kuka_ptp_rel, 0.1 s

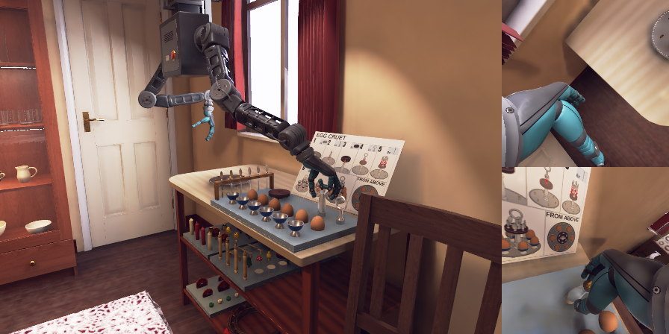R joints -16 35 57 46 56 -39 -37, 161 -834 98, -1 0 -100, 69 -73 0, 44, tips 15 18 124, 24 76 125, 6 76 125, -10 40 66. L joints -39 19 -7 138 9 -104 12, 143 241 211, -69 11 -71, -71 5 70, 96, tips 15 12 123, 21 -106 124, 4 -106 125, -13 -107 122. Torso joints 642. Base. Camera -588 -1687 436, 47 86 -21, 87 -49 -1

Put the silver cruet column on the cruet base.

R: PTP_REL {A1 0.83, A2 0.37, A3 -0.13, A4 -1.88, A5 0.78, A6 0.66, A7 -1.64}
R: GRIP(33.6)
L: PTP_REL {A1 -0.05, A2 0.01, A3 0.01, A4 0.02, A5 -0.01, A6 0.02, A7 0.00}
